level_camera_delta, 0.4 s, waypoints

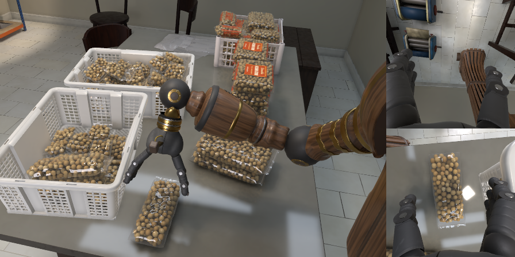R -65 607 609, -17 91 -38, -97 -8 24, 126, tips 0 -76 145, 23 74 146, 0 74 147, -23 74 147. L -123 382 -125, 0 100 0, 20 0 98, 126, tips 0 76 145, 23 -74 147, 0 -74 147, -23 -74 147. Camera 728, 3 58 82, 100 -4 0

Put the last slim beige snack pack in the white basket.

R502513497500499500487t500512500i500488500m500488500r500488500 L500500500
